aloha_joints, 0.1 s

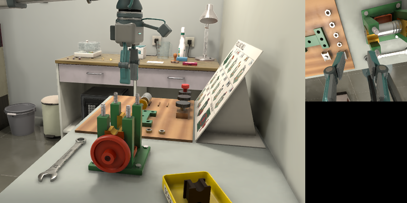R joints -11 96 141 141 0 -96 22, 775 143 190, 0 -1 -100, -18 -98 1, 41. Torso joints 653. Base. Camera 931 -569 336, -13 95 -28, 99 14 3
[-0.196, 1.672, 0.141, 0.141, -0.005, -1.674, 0.380, 0.43, 0.653, 0.000, 0.000, 0.000]

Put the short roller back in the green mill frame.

[-0.280, 1.650, 0.147, 0.147, -0.004, -1.654, 0.717, 0.46, 0.653, 0.000, 0.000, 0.000]
